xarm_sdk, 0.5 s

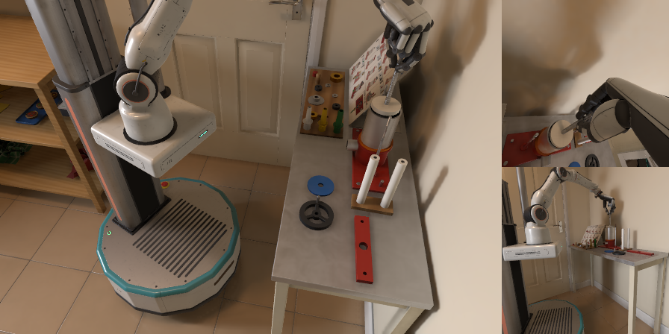R 669 397 1105, 7 -5 -100, 98 -18 8, 1, tips 22 52 176, 35 73 178, 8 75 177, -14 61 80, -31 59 73. Base. Camera 840 -543 1594, -40 57 -71, 82 57 -1
arm.set_servo_cartesian([669.2, 397.2, 1104.6, 175.3, 1.9, 79.4])
arm.set_gripper_position(3)
arm.move_thumb(21.7, 52.1, 176.1)
arm.move_index(34.6, 73.3, 178.1)
arm.move_middle(8.5, 74.6, 177.4)
arm.move_ring(-14.0, 61.2, 79.6)
arm.move_little(-31.1, 59.5, 72.5)
base.move(0.0, 0.0, 0.0)

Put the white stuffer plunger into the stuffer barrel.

arm.set_servo_cartesian([668.9, 397.3, 1093.0, 175.3, 1.9, 79.4])
arm.set_gripper_position(0)
arm.move_thumb(26.2, 64.2, 172.3)
arm.move_index(31.5, 63.8, 174.3)
arm.move_middle(8.3, 71.5, 176.0)
arm.move_ring(-14.4, 60.8, 79.7)
arm.move_little(-30.3, 58.7, 73.1)
